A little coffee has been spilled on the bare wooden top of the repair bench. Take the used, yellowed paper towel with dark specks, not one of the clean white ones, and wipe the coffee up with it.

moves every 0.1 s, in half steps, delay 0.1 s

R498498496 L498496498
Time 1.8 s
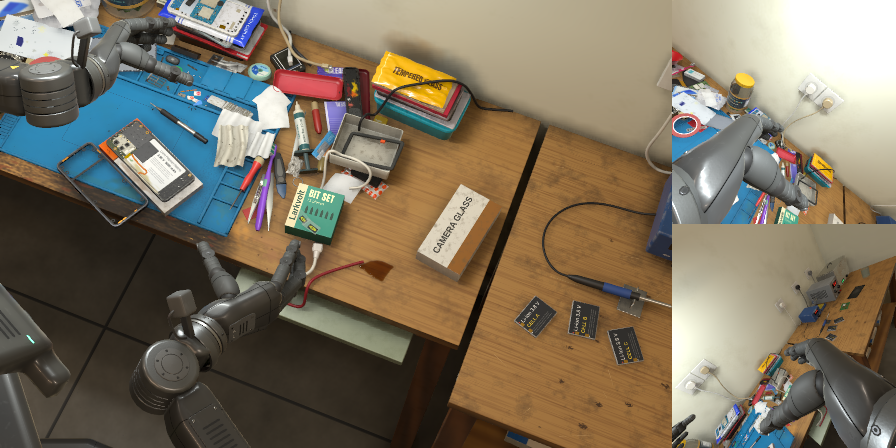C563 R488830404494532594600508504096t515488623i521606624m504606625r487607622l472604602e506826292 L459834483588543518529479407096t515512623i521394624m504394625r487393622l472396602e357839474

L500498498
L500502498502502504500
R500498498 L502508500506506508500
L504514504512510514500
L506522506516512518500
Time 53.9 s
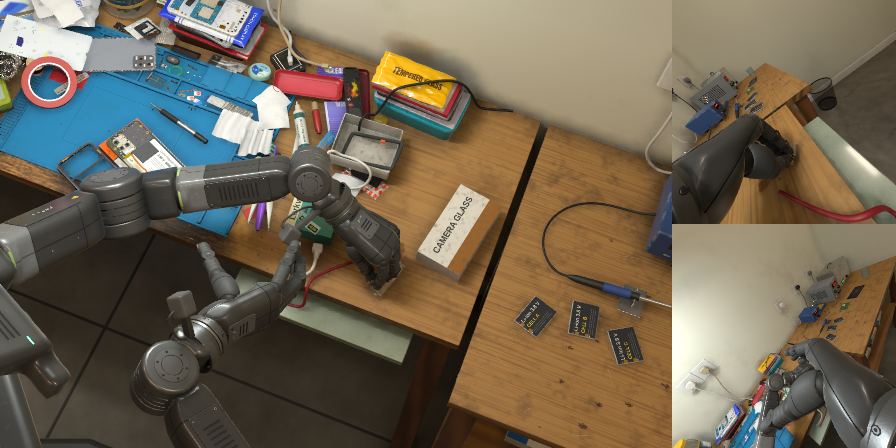C563 R488830403494532594600508504096t515488623i521606624m504606625r487607622l472604602e505825293 L535920434514597480415523547000t514455623i521445626m504449624r488453622l472451609e433888450

L488502488
hold
hold
hold
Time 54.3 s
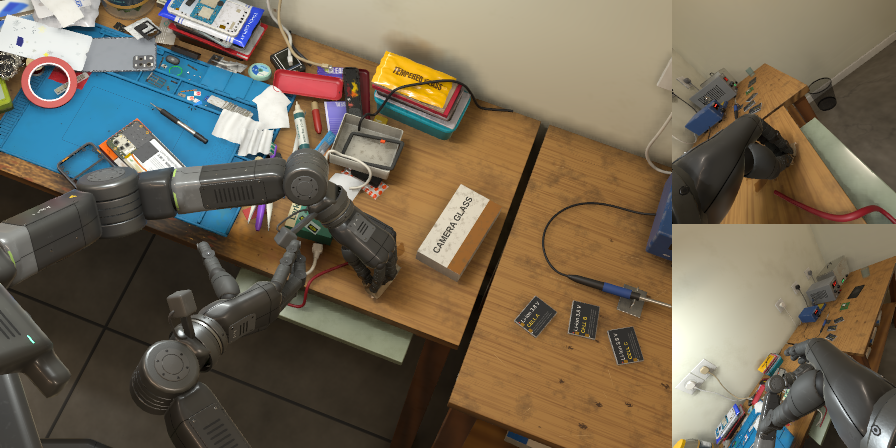C563 R488830404494532594600508504096t515488623i521606624m504606625r487607622l472604602e505825293 L534920433514597480415523547000t514455623i521445626m504450624r488454622l472451609e432889451

L498490500
L498482502
L502472512t503488496i499512496m500503499
L505470524t502493498i499509497m500501500
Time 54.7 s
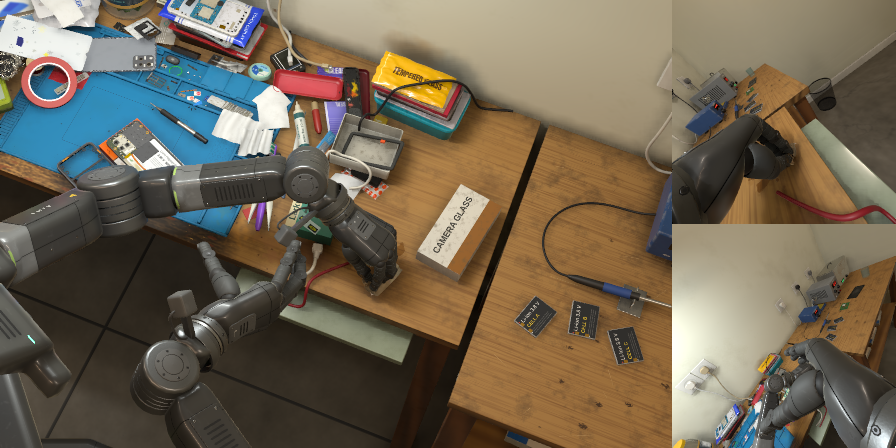C563 R488830404494533594600508504096t515488623i521606624m504606625r487607622l472604602e505825293 L534917434514597480415522547000t514455623i521445627m504450625r488454622l472451609e432887452

L509478536t502495498i499508497
L511490542
L511508538
L509520532
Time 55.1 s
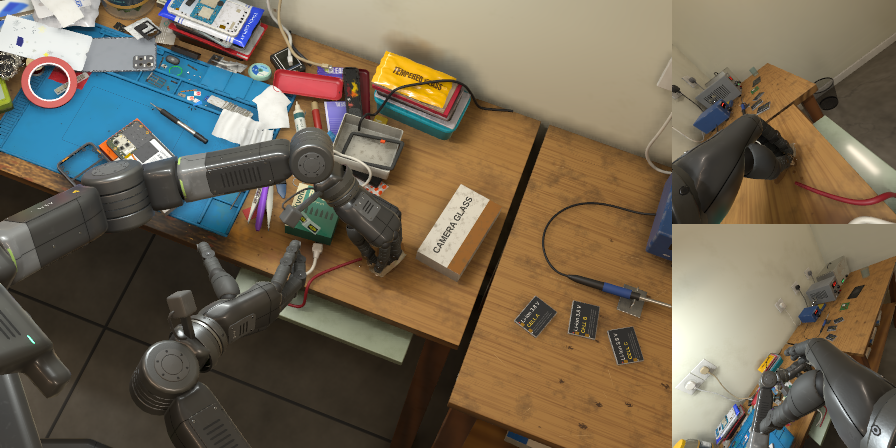C563 R488830404494532594600508504096t515488623i521606624m504606625r487607622l472604602e505825293 L536915442514597480415522547000t514456623i521445626m504449625r488453622l472451609e435883451

L504526516
L500520504
L498512496
hold
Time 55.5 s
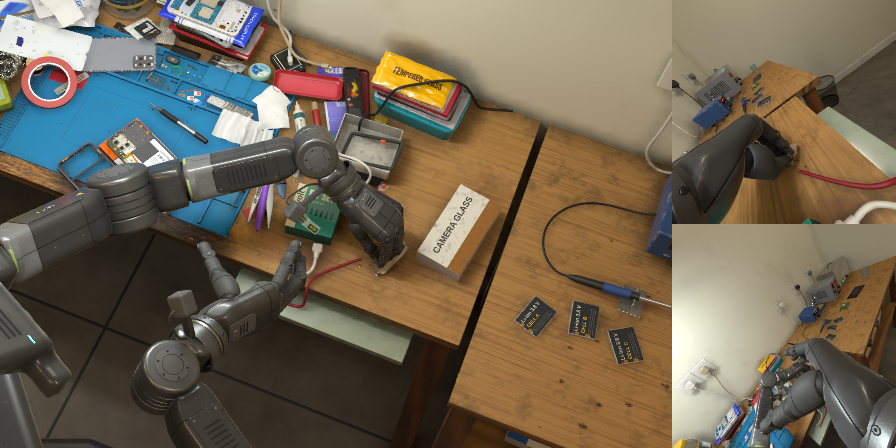C563 R488830404494533594600508504096t515488623i521606624m504606625r487607622l472604602e505825293 L537920444514597480415523547000t514456623i521445626m504449625r488454622l472451609e436884450

Lt502492498i499509497m500502499
Lt503491497i499510497
Lt503489496i499511496m500503499
Lt503487496i499512496
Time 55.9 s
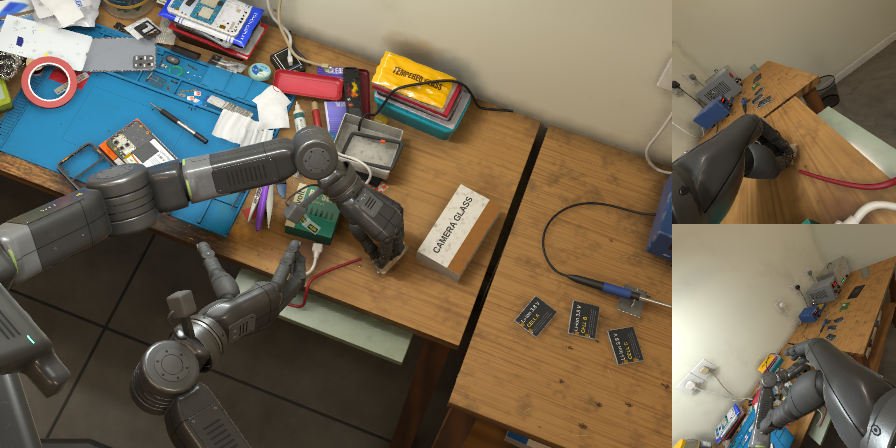C563 R488830404494532594600508504096t515488623i521606624m504606625r487607622l472604602e505825293 L537920444514597480415523547000t514455623i521445627m504450625r488453622l472451609e436884450

Lt503486494i499513495m500504498
L496502500t503485494
L496502502
Lt503485494
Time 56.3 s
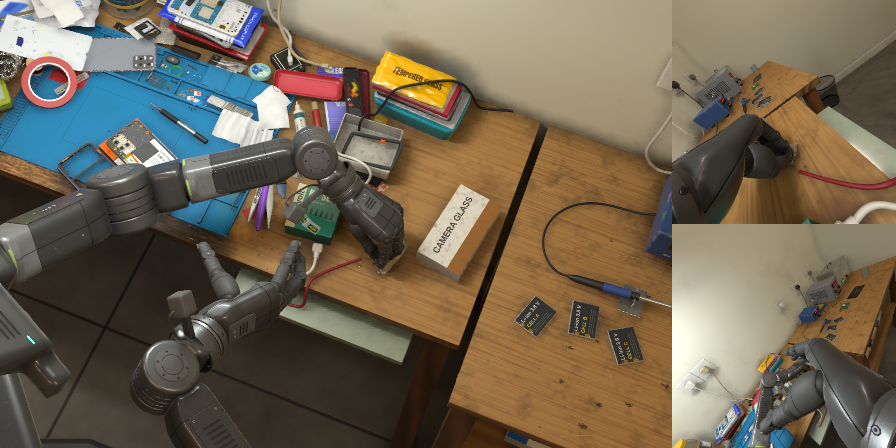C563 R488830404494532594600508504096t515488623i521606624m504606625r487607622l472604602e505825293 L537920444514597480415523547000t514455623i521445627m504450624r488453622l472451609e436884450

L494502500
L494502498
L494502496
L496502494
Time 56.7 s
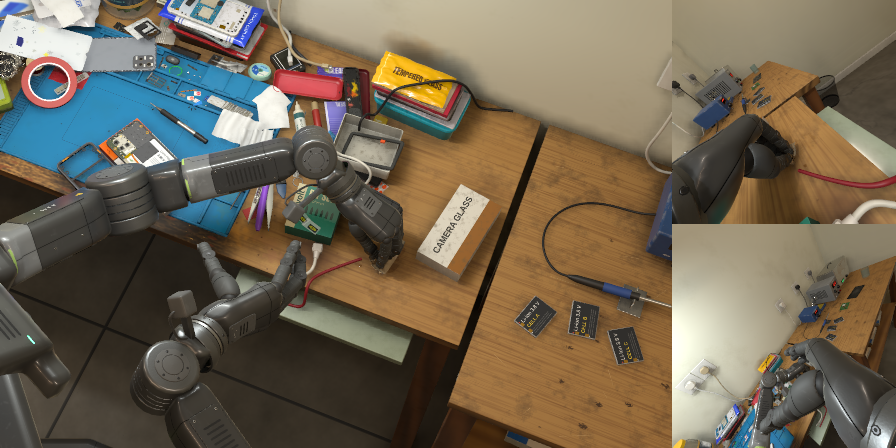C563 R488830404494532594600508504096t515488623i521606624m504606625r487607622l472604602e505825293 L537920444514597480415523547000t513455623i521445627m504451624r488454622l472451609e436884450

L496502492
L498502492
L502504494
L504504498
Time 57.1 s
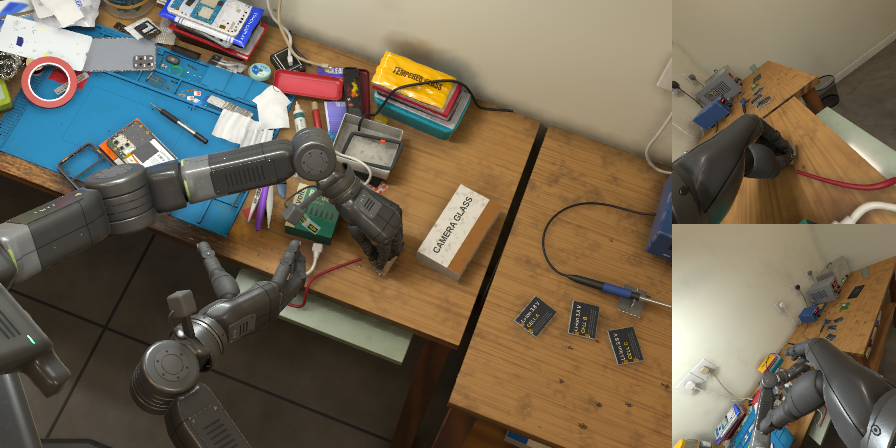C563 R488830404494533594600508504096t515488623i521606624m504606625r487607622l472604602e505825293 L537920443514597480415523547000t514455623i521445627m504451624r488454622l472451609e436884450

L504502500
L502502502
L502502506
L500502506
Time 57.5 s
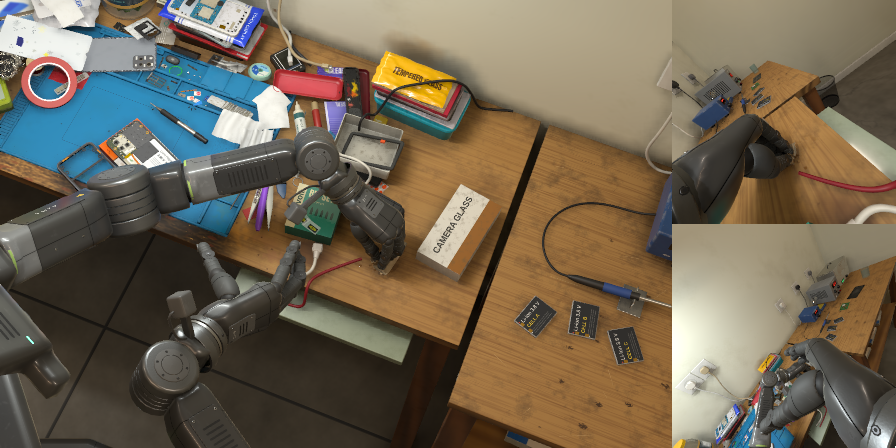C563 R488830403494532594600508504096t515488623i521606624m504606625r487607622l472604602e505825293 L538920444514597480415522547000t514455623i521445627m504451624r488454622l472451609e437883449

L498502506
L494502504
L490502504
L490502500
